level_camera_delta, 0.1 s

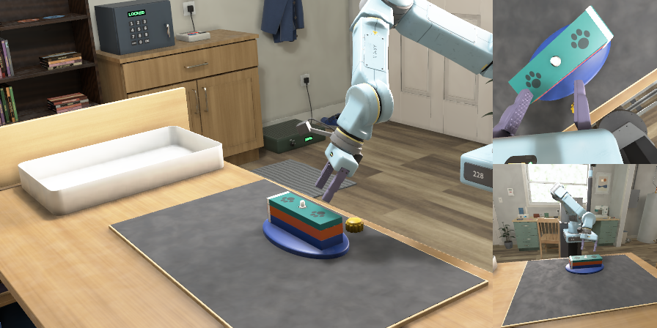R 117 519 1345, -54 84 -3, -8 -1 100, 66. Camera 1437, -3 33 95, 100 8 0

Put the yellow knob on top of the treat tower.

R503502501500482495500
